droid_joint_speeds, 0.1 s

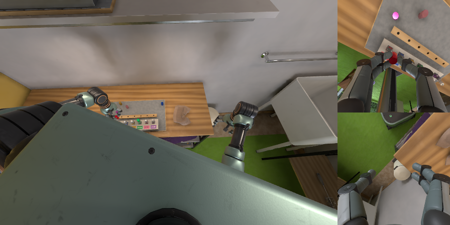R joints 7 -5 95 -5 -102 -72, 453 -206 163, 0 0 -100, 32 95 0, 80, tips 0 -49 146, 12 48 146, -12 48 146. L joints -36 63 106 55 -64 159, 271 471 143, -3 -1 -100, 80 -60 -2, 9, tips 0 15 145, 12 -11 147, -12 -12 147. Torso joints 923. Base. Head 22 64. Camera 108 24 865, 40 16 -90, 37 -93 0

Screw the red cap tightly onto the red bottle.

[-0.01, 0.00, 0.01, -0.01, 0.00, 0.00, 0.36, 0.000, 0.000, 0.000, 0.000, 0.000, 0.000, 0.000, 0.000, 0.000, -0.10, -0.17, -0.13, -0.11, 0.22, 0.35, 1.00, 0.000, 0.000, 0.000, 0.000, 0.000, 0.000, 0.000, 0.000, 0.000, 0.001, 0.000, 0.000, 0.00, 0.00, 0.00]
